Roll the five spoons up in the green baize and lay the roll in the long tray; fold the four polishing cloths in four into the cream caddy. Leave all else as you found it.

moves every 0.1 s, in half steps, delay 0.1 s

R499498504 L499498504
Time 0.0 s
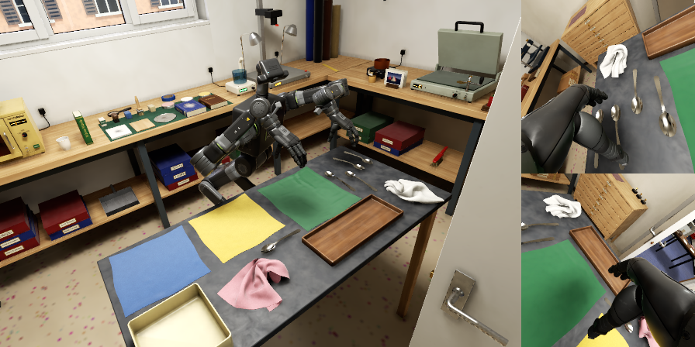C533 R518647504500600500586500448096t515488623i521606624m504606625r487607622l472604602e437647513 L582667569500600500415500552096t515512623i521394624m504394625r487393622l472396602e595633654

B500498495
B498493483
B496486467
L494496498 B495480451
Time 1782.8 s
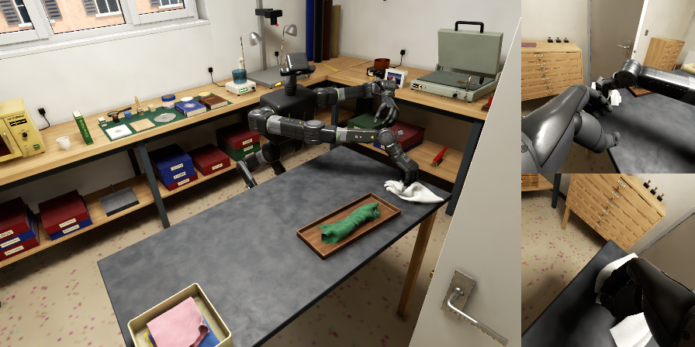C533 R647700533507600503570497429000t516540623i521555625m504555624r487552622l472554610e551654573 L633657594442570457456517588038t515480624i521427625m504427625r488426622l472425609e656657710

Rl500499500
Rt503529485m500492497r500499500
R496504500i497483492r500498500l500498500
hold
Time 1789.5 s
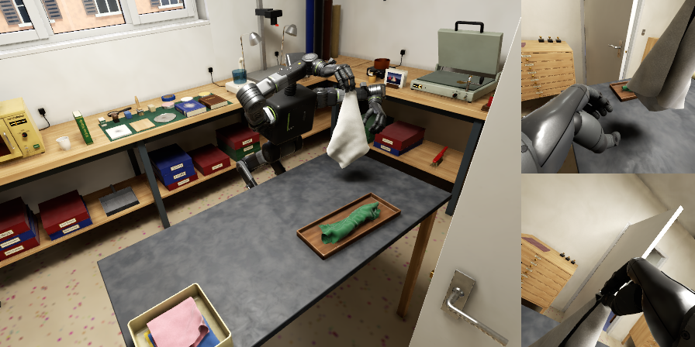C533 R583600552542571443542429443000t511545622i519552625m504556626r487548622l473550610e483605560 L613657579442570458456517588038t515480624i521427625m504427625r488426622l472425609e658655691

R499498502
Rt508527485
hold
hold
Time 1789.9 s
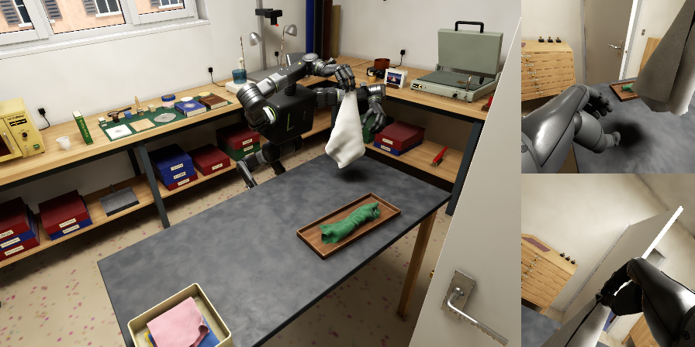C533 R584600552542571443542429443000t511545622i519552625m505556626r487548622l473550610e484604560 L613657579442570458456517588038t515480624i521427625m504427625r488426622l472425609e658655691

hold
hold
hold
hold
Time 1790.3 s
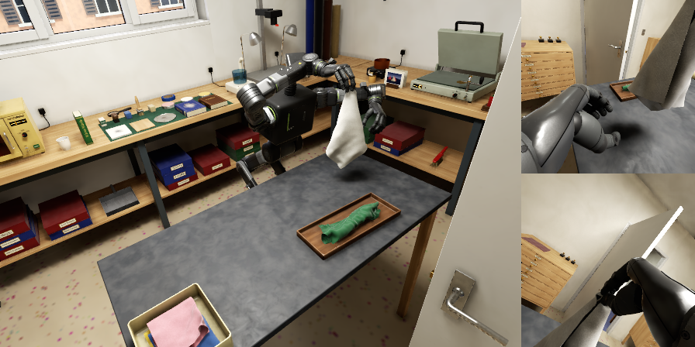C533 R584600552542571443542429443000t511545622i519552625m505556626r487548622l473550610e484604560 L613657579442570457456517588038t515480624i521427625m504427625r488426622l472425609e658655691

hold
hold
hold
hold
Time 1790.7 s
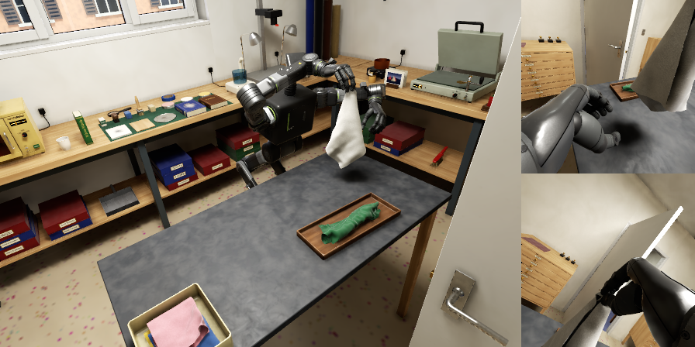C533 R584600552542571443542429443000t511545622i519552625m505556626r487548622l473550610e484604560 L613657579442570457456517588038t515480624i521427625m504427625r488426622l472425609e658655691

hold
hold
hold
hold
